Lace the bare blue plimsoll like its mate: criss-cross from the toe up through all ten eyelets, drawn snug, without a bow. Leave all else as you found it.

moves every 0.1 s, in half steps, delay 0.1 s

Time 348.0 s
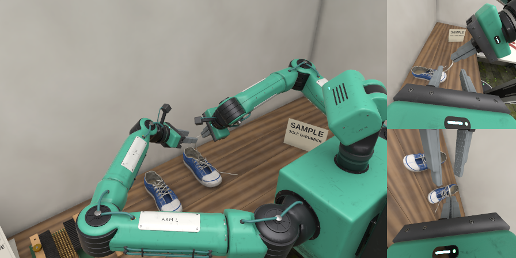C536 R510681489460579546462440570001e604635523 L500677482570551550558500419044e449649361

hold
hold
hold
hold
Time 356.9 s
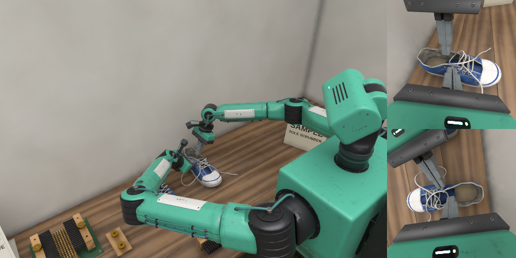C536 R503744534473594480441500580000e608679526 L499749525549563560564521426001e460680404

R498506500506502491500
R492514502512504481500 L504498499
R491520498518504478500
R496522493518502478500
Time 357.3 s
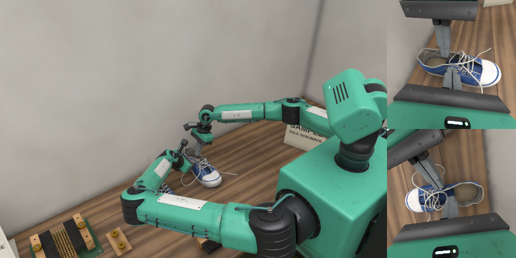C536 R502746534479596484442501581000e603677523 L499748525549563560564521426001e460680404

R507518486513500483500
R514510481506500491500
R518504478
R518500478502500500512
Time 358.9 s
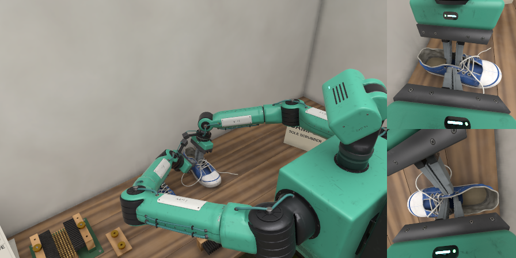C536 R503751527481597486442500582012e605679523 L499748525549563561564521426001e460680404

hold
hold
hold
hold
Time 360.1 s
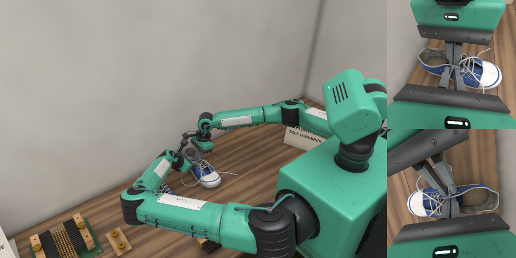C536 R503751527481597487443500582001e605679523 L499748525550563560564520426012e460680404

R511498502512510479500 L457484478498514492500
R511498504516506476500 L441486473493520487500
R513498505516502476500 L436484489487522486496
R514498507516500476500 L442482516480516492500
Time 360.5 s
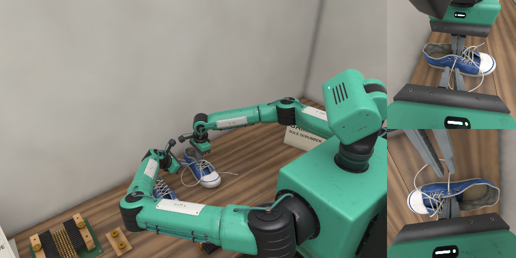C536 R504751528495600497447500585001e599676521 L488746520561561551556513418012e460684402

R506496511511500483500 L459480537478510501500
R497496517 L478482541479504506500
R492488522497500505500 L492488530485500507500
R488474521492500512500 L499492513
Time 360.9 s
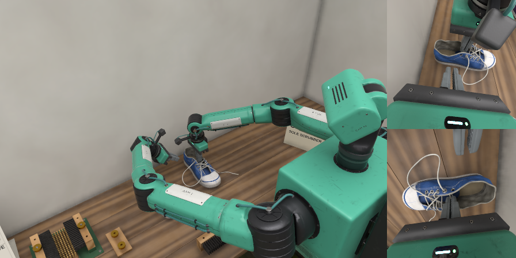C536 R504750531505600503447500585001e592674517 L480743528564568537550500414007e468681418

R492466518493500514500 L500496500498500502503
R496466509494500511500 L502496498500500502503
R501472504495500507500
hold
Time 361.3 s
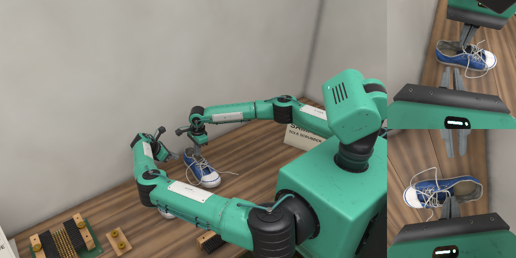C536 R502744535496600497447500585001e595672519 L479742528563569536550500414009e470679421

hold
R502498498
hold
L504498499500500500503
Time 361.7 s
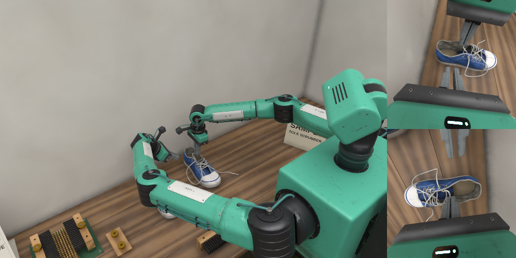C536 R502743535496600497447501585001e595672520 L479743529563569536550500414009e470679421

L504498497500500500503
L504498497500500500497
hold
hold
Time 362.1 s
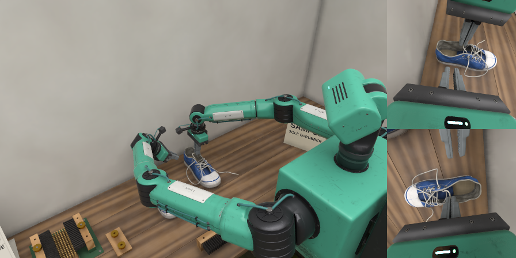C536 R502743535496600497447500585001e595672520 L479743529563569536550500414005e470680421

R517488482499506504500 L516494507494500511500
R531478465497514507500 L528490519488500521500
R551466449496522509500 L540486524485500526500
R560460434494526511500 L542488524481500528500e535452548
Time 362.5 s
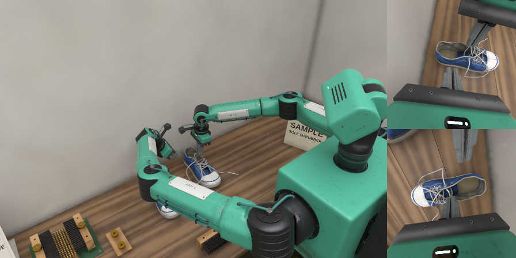C536 R506740530492600497454499589001e601670523 L483742531556577532550500414005e471676424

R558456433494526511500 L540490524482500530500
R547452441494524511500 L540494524484500530500
R530452457496518509500 L537516523485500528500
R517452472497512505500 L535538521485498526500
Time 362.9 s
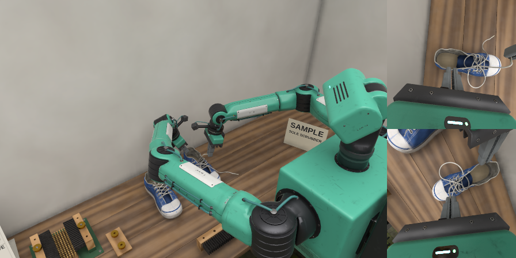C536 R518731516483598496471499596001e618666531 L492741537537591521550500413005e478666433

R507454482497510505500 L532558518488498521500
R503456487497510505500 L528564515491500516500
R503456487499508504500 L518558508494500511500
R505450485499508504500 L513550501497500507500
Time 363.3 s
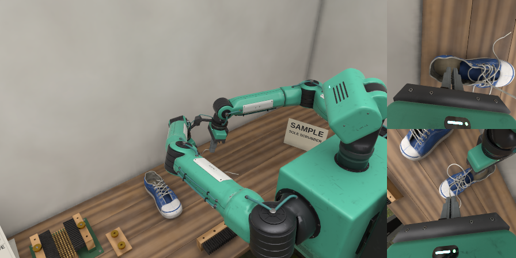C536 R519721513479598495479500598001e622663533 L498754541523596513550500414005e491669444

R512440477499512504500 L504540497
R518430468499518506500 L501530496
R526420460500522508500 L501514496500500500500
R531414455500526508500
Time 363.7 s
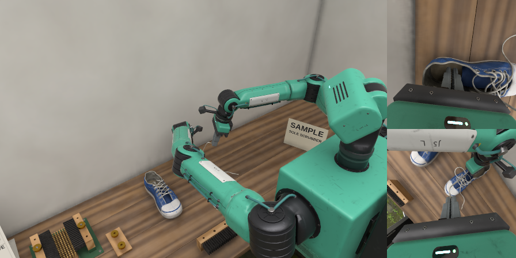C536 R522707508474596498490500599001e625657534 L499761542521597513551500414005e497676447

R533414452500526508500e525452503
R533416454498526509500e518450498
R527432462499520506500
R519450474499514504500
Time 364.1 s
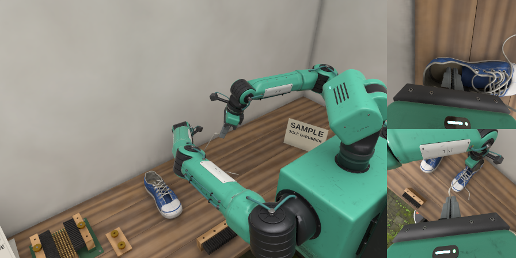C536 R529689498467594503509500600001e631646534 L499762542521597512550500414005e498677447

R509474486498508502500
hold
hold
hold
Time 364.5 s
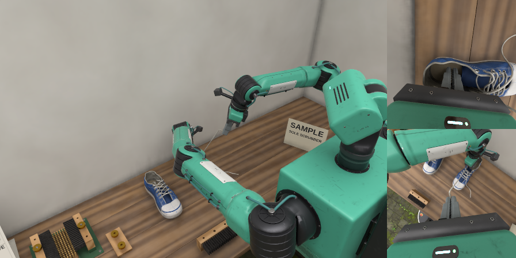C536 R531685496466594504514500599001e632643534 L499762542521597512550500414005e498677447

hold
hold
R499498496
hold
R500498498
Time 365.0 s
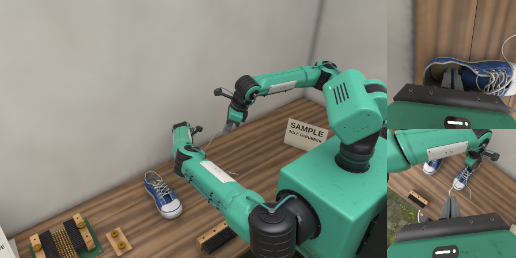C536 R531685496466594504514500599001e632643534 L499762542521597512550500414005e498677447

hold
hold
R499522494500502500500 L502484498
R497550486500504500500 L501460496
R497576478500506498500 L492428489503500495500
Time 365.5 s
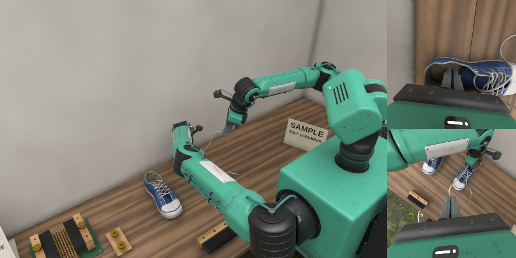C536 R530688495467594505515501599001e632644534 L499760542521597512551500414005e497676447

R496594472502508498500 L482410481506500491500
R494604471502508498500 L472404473507500486500e443446463
R494606473500508498500 L466410466509500486505
R497606474500508498500 L457422458511500483500
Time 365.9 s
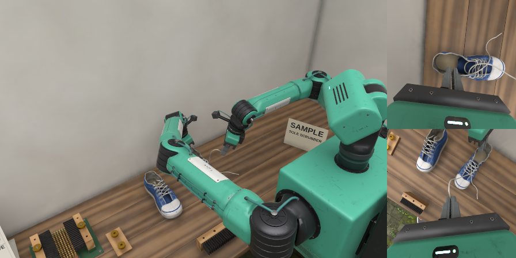C536 R529709490469595507521500598001e627653534 L494741538528595517551500414005e485664440

R496604472500508498500e472550492 L447434450510500481504
R497604474500510498500 L442442445508502482500
R495604475500510498500 L441446443509502484505
R497602474499512496500 L442448445509500484500
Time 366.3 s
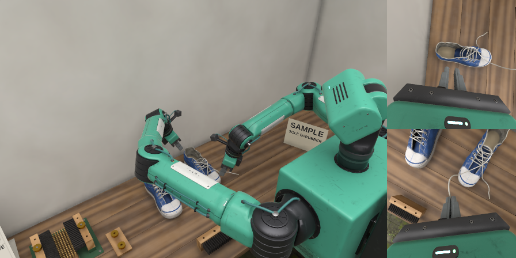C536 R528733484471595508528500596001e621665532 L482728528540589523550500414018e471658425

R499592476499516496500 L444448446509500484500
R506572480497524496500 L456458456507500486500
R509548484495532495500 L471470469506500491500
R512530487495536495500e483526487 L489484486
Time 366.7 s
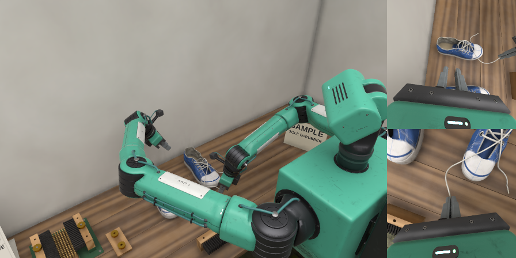C536 R528751480475596511542501591001e616678529 L471718518549582529551500414018e461657411

R512520491495536495500e485520489 L499494496500500500503
R513514493495536495500e490520490
R512514491494536493500e487522488 L504498499500500500500
R512516489494536493500e487520488
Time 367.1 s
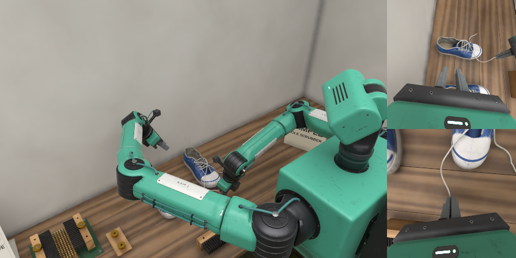C536 R530756478483598512565502576001e613683526 L469717517549582529551500414021e460657409

R510516490495536495500e491524488
R513520485497534495500e493528487
R517526482497530495500e493528487
R516526480497518496500
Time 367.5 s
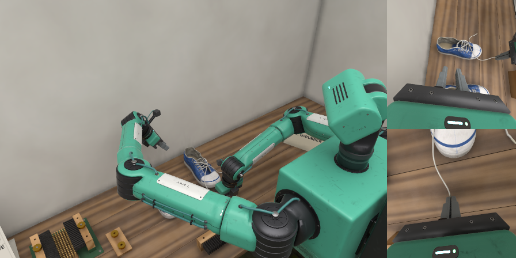C536 R533760475491599513583500556001e611689524 L469717517550582529551500414021e460657409

R514524481
R509514486
R505504495500500502514
hold
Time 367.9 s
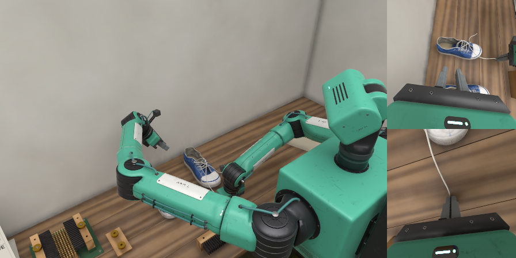C536 R535765472493599512586500551003e610693522 L469717517550582529551500414021e460657409

R502498500500500500500
R502498500
hold
hold
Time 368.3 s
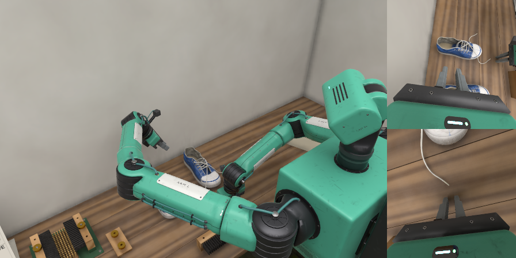C536 R535765472493599512586500551015e610693522 L469717517550582529551500414021e460657409

hold
hold
R504498501
hold
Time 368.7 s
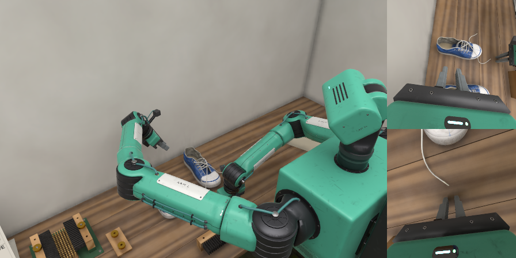C536 R535765472493599512586500551015e610693522 L469717517550582529551500414021e460657409

hold
R502500500
hold
hold
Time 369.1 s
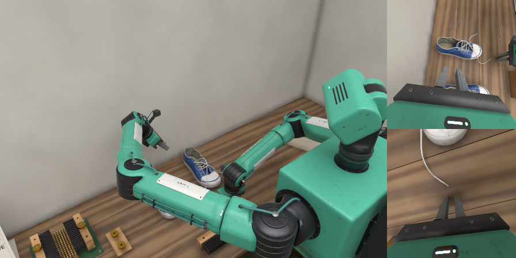C536 R535765472493599512586500551015e611693522 L469717517550582529551500414021e460657409

hold
hold
hold
R502494500500500500503 L503498495
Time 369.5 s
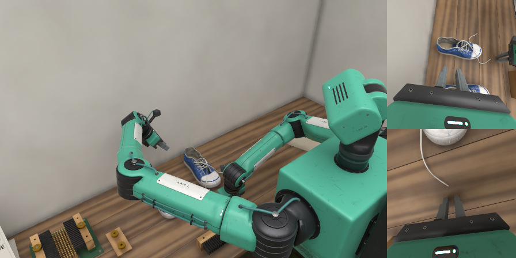C536 R535765472493599512586500551015e611693522 L469717517550582529551500414021e460657409

R502476500 L510498480498492500500
R502454502500500502509 L518498457498482500503
R505440515503492505500 L523496434498472502500e467474419
R508438531508484511507 L530498420498466502504e468466407
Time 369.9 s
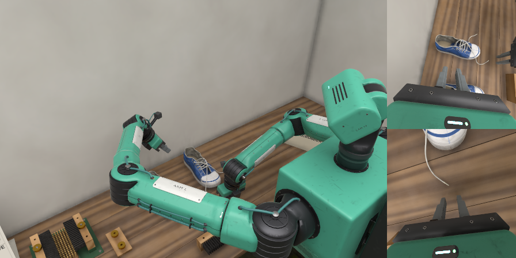C536 R535758473492599512586501552027e611691523 L472717510546582533558500419024e457655402

R511452545512480516500 L534496417498464500500e475464401
R511470553514476518507 L534498417498466500500
R512482557514474518500 L532500418496466501500
R511484555514474518507 L531500416496464501504
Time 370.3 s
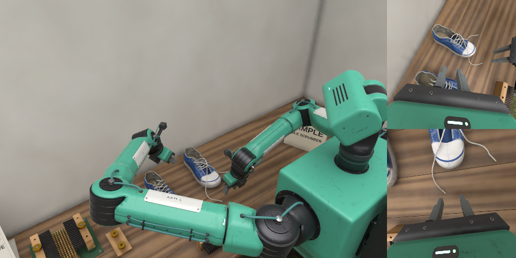C536 R537749483478596519576505565041e619683529 L478717492535583543578500437025e451647381

R511486555514474519500e563478520 L531500416496464503500
R511484553514474519507e567476519 L530498418496466501500
R513484554514474519500 L527498431498472500500e502490442
R513486554514476519507 L520500451498480500500e499514457
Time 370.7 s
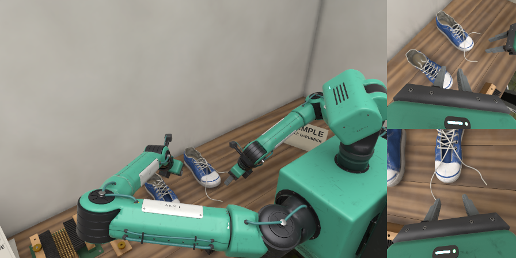C536 R539746495460589522560507580055e634678534 L484717474522584549591500460029e451639363

R513490554514476518500 L511500475498488500500
R513496554514474518505
R514506558514474518500
R517518560514476518500 L502498500
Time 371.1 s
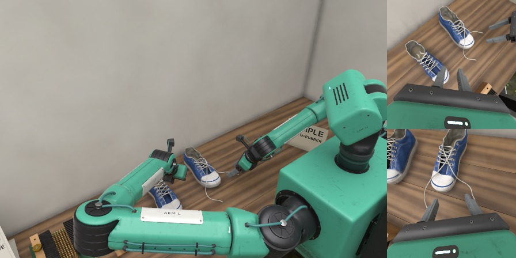C536 R542745507444580522543505590067e650676535 L486717470518584551594500467029e451641356

R517540560512480516500e556516492
R516558558511482514500e543522491
R514554546508486511500
R510540531506492507500
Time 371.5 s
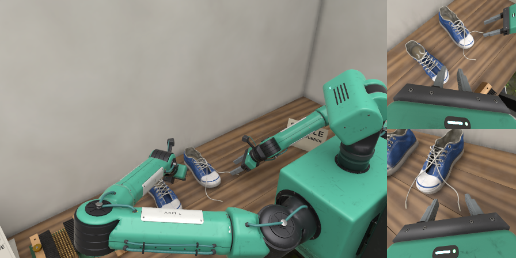C536 R545755520433571519528501596067e663679534 L486717469518585550594500467029e451641356

R507520513e511520494
R502504502e505512497
R500498500500500500500
hold
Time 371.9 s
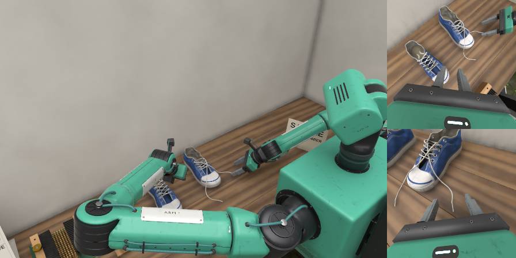C536 R546759523431569519526500597067e666683532 L486717470518585550594500466029e451641356

hold
R502498498
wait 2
R505502497500500500481
R509508496500500500461e509516494
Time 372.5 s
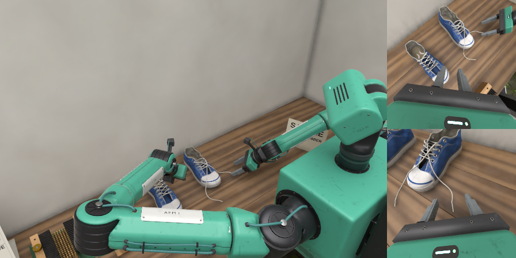C536 R545759523431570519526500597067e666683532 L486717470518585550594500466029e451641356

R513510495
R513510495500500500480
R511510494
R509512494e507520492
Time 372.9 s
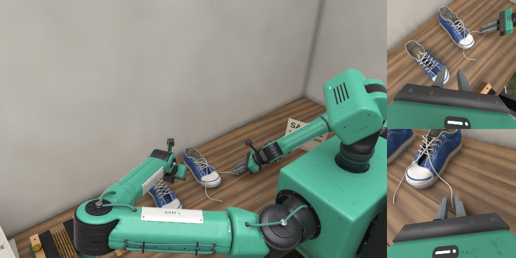C536 R548761522431570518526500597013e669685531 L486717470518585550594500466029e451641356

R505514497e506526491
R504514499e502524491
R500506500e499512496
Re498502500
